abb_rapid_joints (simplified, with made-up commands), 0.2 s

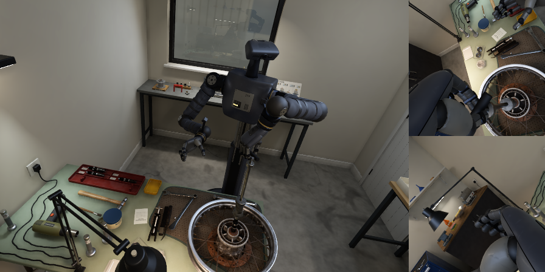R joints 26 23 -49 114 -32 -55 149, 597 -30 480, 71 70 -9, 70 -71 -2, 78, tips 15 0 124, 21 93 126, 4 93 125, -12 94 122, -28 95 107. L joints 112 35 -95 62 110 -89 -27, 613 243 628, -19 28 -94, -54 77 34, 9, tips 19 -38 123, 15 -63 124, 4 -61 125, -12 -53 120, -28 -59 109. Torso joints 923. Base. Camera 1362 394 1157, -75 -38 -54, -50 86 11
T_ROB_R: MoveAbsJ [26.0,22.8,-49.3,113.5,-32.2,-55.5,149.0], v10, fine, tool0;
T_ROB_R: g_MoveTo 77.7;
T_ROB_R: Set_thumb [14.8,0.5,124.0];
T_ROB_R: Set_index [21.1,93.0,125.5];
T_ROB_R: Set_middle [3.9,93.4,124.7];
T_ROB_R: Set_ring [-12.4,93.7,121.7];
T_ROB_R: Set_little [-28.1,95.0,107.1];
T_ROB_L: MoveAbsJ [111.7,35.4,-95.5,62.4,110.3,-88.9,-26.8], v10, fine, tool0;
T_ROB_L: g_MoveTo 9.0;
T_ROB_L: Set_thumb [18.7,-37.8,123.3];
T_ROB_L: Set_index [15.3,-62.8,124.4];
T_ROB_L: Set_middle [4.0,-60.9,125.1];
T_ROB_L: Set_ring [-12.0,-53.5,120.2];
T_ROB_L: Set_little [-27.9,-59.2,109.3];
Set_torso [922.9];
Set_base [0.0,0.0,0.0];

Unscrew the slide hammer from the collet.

T_ROB_R: MoveAbsJ [26.0,22.8,-49.3,113.6,-32.3,-55.4,149.0], v10, fine, tool0;
T_ROB_R: g_MoveTo 78.1;
T_ROB_R: Set_thumb [15.0,-0.2,124.3];
T_ROB_R: Set_index [21.2,92.9,125.1];
T_ROB_R: Set_middle [4.0,93.5,124.3];
T_ROB_R: Set_ring [-12.6,94.0,121.2];
T_ROB_R: Set_little [-28.1,94.9,107.1];
T_ROB_L: MoveAbsJ [113.9,36.5,-98.6,66.2,106.3,-86.2,-4.1], v80, fine, tool0;
T_ROB_L: g_MoveTo 0.0;
T_ROB_L: Set_thumb [20.9,-79.7,96.4];
T_ROB_L: Set_index [20.3,-36.7,113.3];
T_ROB_L: Set_middle [5.1,-44.3,117.3];
T_ROB_L: Set_ring [-12.1,-52.9,119.5];
T_ROB_L: Set_little [-27.8,-58.6,109.2];
